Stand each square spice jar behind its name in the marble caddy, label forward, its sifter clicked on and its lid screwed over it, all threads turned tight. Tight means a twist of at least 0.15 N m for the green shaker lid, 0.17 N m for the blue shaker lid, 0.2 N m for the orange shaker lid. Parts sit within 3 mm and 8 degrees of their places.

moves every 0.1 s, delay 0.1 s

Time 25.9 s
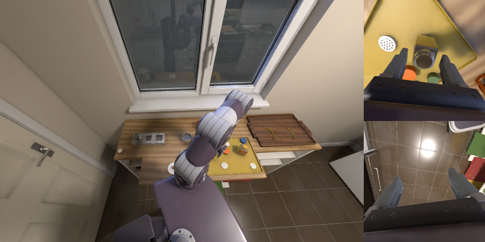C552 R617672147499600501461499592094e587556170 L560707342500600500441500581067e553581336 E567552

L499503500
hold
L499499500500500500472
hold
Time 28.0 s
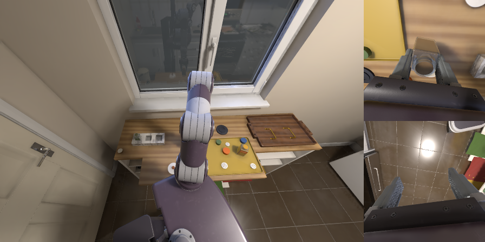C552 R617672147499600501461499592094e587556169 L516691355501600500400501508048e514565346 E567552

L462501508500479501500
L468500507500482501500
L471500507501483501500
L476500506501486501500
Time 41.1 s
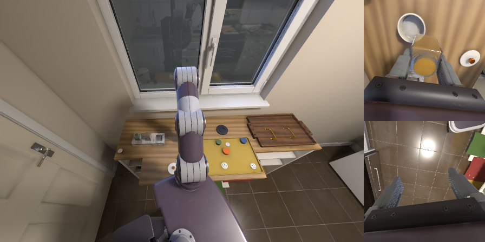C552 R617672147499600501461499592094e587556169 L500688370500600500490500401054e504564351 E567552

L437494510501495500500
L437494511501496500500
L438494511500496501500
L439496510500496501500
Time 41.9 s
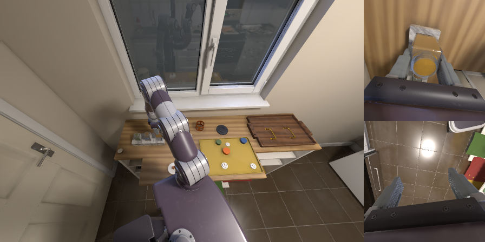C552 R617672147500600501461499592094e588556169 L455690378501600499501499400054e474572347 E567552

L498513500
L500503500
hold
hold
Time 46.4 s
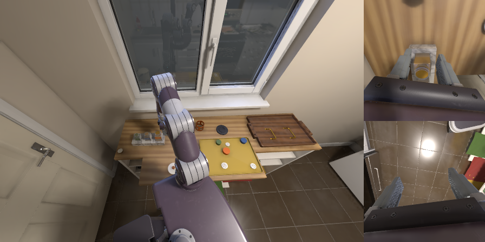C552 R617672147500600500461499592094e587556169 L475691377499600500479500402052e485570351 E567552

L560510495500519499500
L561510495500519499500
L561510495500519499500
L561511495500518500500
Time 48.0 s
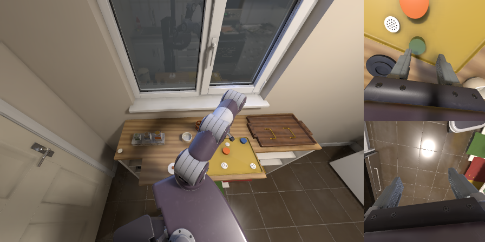C552 R617672147499600500461499592094e586556169 L578710369499600500403499475052e559592344 E567552

L542511496500513499500
L527511497500508499500
L513507498500504499500
L504502500
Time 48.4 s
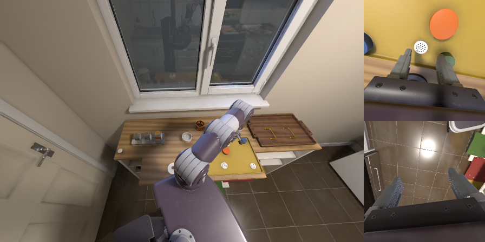C552 R616672147499600500461499592094e586556169 L593715367499600500400499491052e565600341 E567552

L500500500500501499500
hold
hold
hold
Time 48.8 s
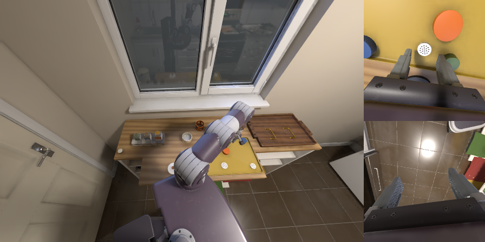C552 R617672147499600501461499592094e586556169 L594715367500600500400500492052e565600341 E567552

hold
L498499500
hold
L498499501
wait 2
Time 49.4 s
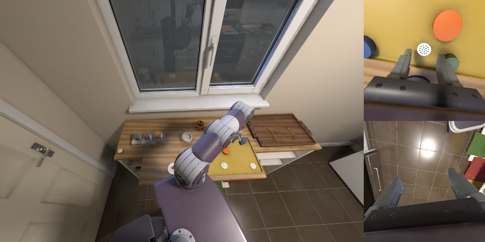C552 R617672147499600501461499592094e586556169 L593715367500600500400500492052e565600341 E567552

hold
L500510499
L500520499
L500524499
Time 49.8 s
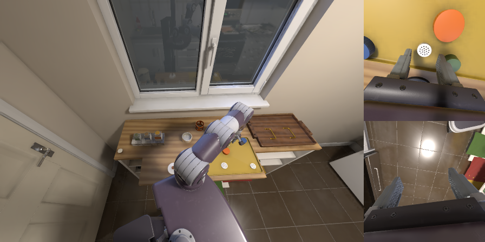C552 R617672147499600501461499592094e586556169 L594718367500600500400500492052e565601342 E567552

L499522500
L499513500
hold
hold
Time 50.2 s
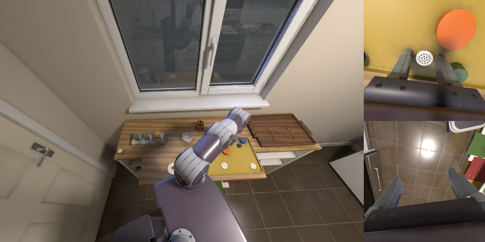C552 R617672147499600500461499592094e586556169 L594725367500600500400500492052e566610342 E567552

L499499499500500500470
hold
hold
hold
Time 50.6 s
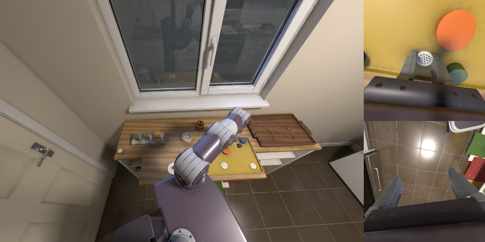C552 R617672147499600500461499592094e586556169 L594725367500600500400499492033e566610342 E567552

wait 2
L498487500
L494475501
L480468502
L464469502
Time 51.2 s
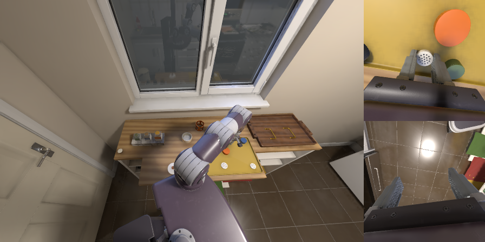C552 R617672147499600500461499592094e586556169 L593720367500600500400500492033e565604342 E567552

L451476503
L442485503
L438490503
L438490503
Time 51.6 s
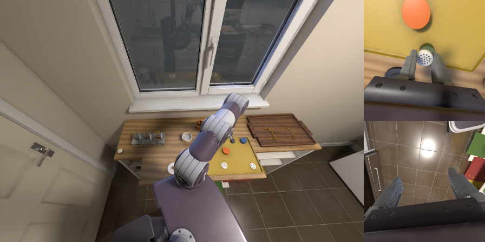C552 R617672147499600501461499592094e586556169 L575710368501600500400501492033e556590346 E567552

Re499500500 L438490504e464482518
L438490503500500501500
L438491503
L438491503
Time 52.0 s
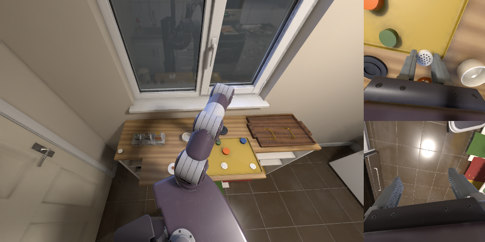C552 R617673147499600501461499592094e586557169 L549707370501600500400501492033e540583353 E567552

L438490503
L438490502
L438491502
L438491503
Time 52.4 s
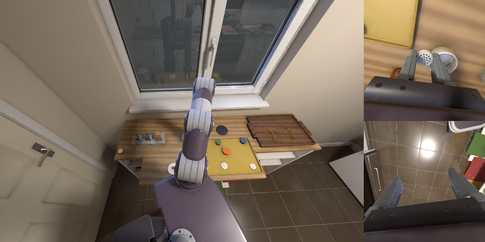C552 R617673147499600501461499592094e587557169 L524703371501600500400501492033e521578357 E567552

L438490502
L438490502
L438491502
L438491503
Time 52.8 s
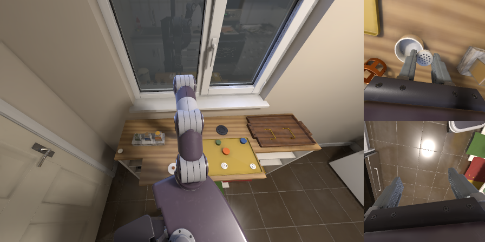C552 R617673147499600501461499592094e587557169 L496699373501600500400501492033e496575355 E567552

L438490503
L438490503
L439490503500501501500
L439490503
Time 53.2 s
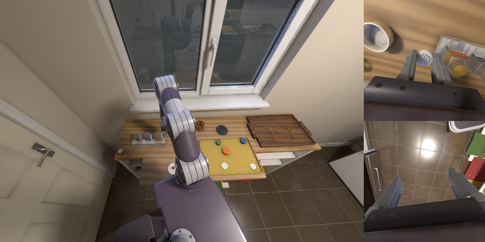C552 R617673147500600501461499592094e587557169 L474696374501600500400501492033e483574351 E567552

L439490503
L438490503
L439491503
L439491502
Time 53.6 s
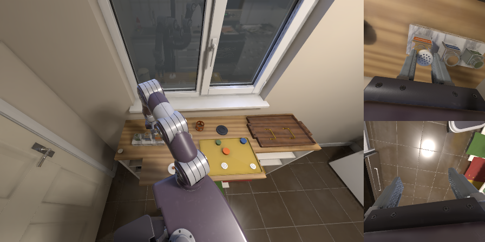C552 R617673147500600501461499592094e587557169 L449692376501600500400501493033e469576346 E567552

L439490502
L441492503
L449502502
L460513502
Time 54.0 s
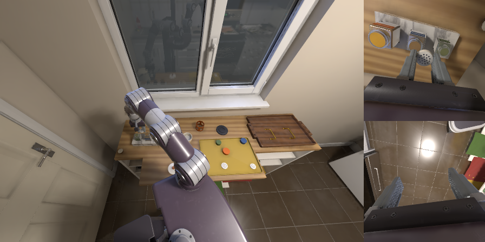C552 R617673147500600501461499592094e587557169 L424688378501600499400501493033e457583341 E567552

L476520501
L490522500501500501500
L498514500
hold
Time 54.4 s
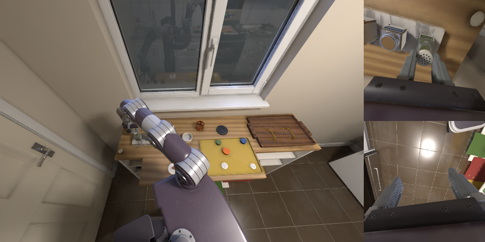C552 R617673147500600501461499592094e588557169 L412695378501600500400501493033e452596340 E567552

hold
hold
hold
hold
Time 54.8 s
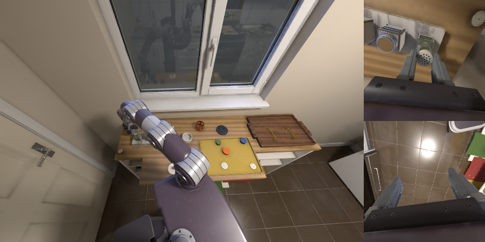C552 R617673147500600500461499592094e587557169 L412697378500600500400500493033e452597341 E567552

hold
L502500500
hold
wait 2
L501506499
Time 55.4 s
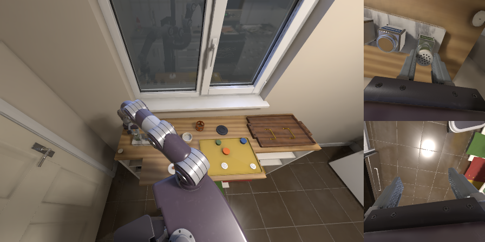C552 R617673147500600500461499592094e587557169 L412697378500600500400500493033e452597341 E567552

L501513498
L501516498
L500513499
L501512499
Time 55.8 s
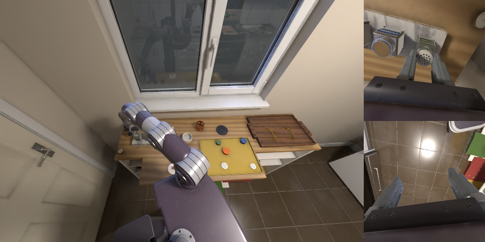C552 R617673147500600500461499592094e587557169 L412702378501600500400501493033e451601341 E567552

L501511500
L502509499
hold
hold
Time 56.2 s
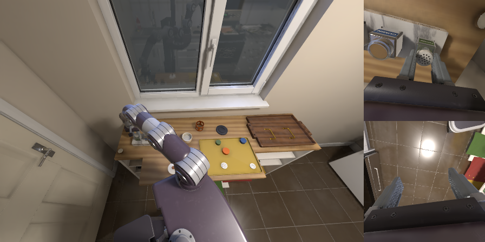C552 R617673147499600501461499592094e587557170 L411704379500600501400500493033e450603342 E567552

L501504499
L501500499
L501496499
L501493499
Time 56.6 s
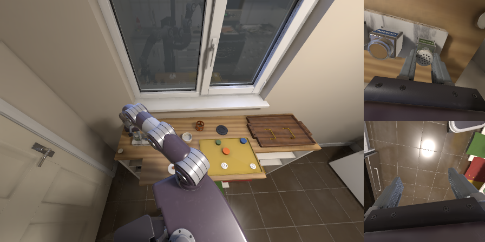C552 R617673147500600500461499592094e587557169 L412704378500600500400500493033e451603341 E567552

L501493499
L501495499
hold
hold
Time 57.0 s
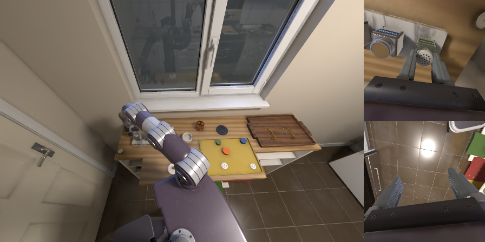C552 R617673147500600500461499592094e587557169 L412702378500600500400500493033e451601341 E567552

L501501500
L501504499500500500516
L501503499
hold
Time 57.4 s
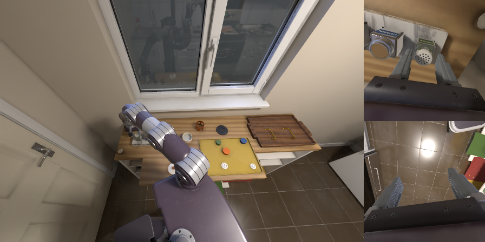C552 R617673147500600500461499592094e587557169 L412703378501600500400501493049e451602341 E567552

hold
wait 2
L502486500
L504472499
L513462497
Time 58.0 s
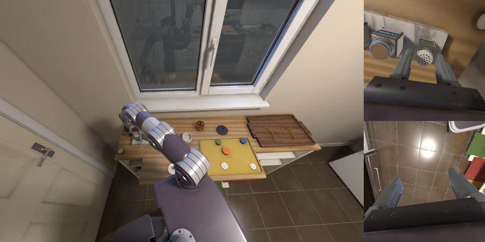C552 R617673147500600500461499592094e587557169 L413702377500600500400500493049e451600341 E567552

L526462493499500500510
L543473489
L556488486
L562500485
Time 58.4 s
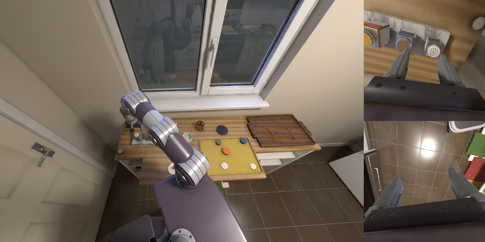C552 R617673147500600500461500592094e587557170 L422688375500600500400500493059e457582340 E567552

L564505485
L564508484
L563508484
L563508484
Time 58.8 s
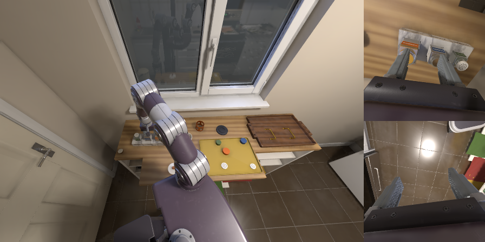C552 R617673147500600500461500592094e587557170 L448690369499600500400499493059e468572341 E567552

L563508483
L563507484
L563507484
L563508484
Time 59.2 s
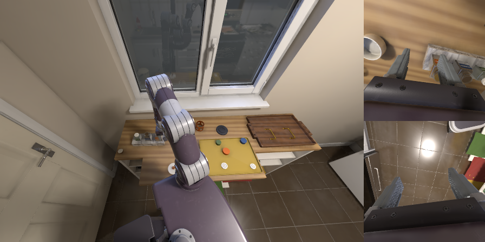C552 R617673147500600500461500592094e587557170 L474693362500600500400500493059e482569346 E567552

L562508484
L562508484
L562506486
L562506486500500499500
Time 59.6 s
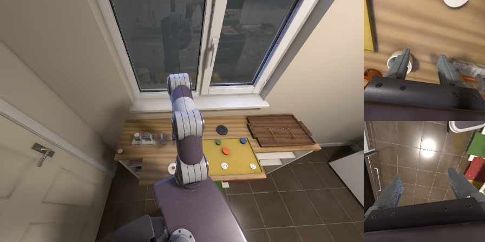C552 R617673147500600500461500592094e587557169 L503697354499600500400499493059e507571348 E567552

L562506486
L562506487
L563505487
L563505487
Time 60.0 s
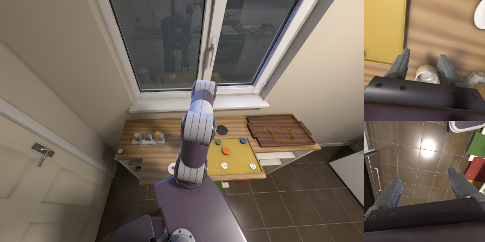C552 R617673147500600500461499592094e587557170 L525700348499600500400499493059e524574343 E567552

L564506488
L563506487
L563506486
L563506486
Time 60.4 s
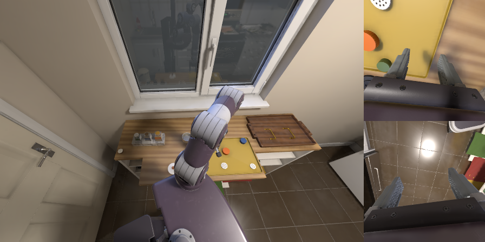C552 R617673147499600500461499592094e587557170 L551704342499600500400499493059e547577337 E567552

L564507487
L565507487e539511477
L565506486
L565505487
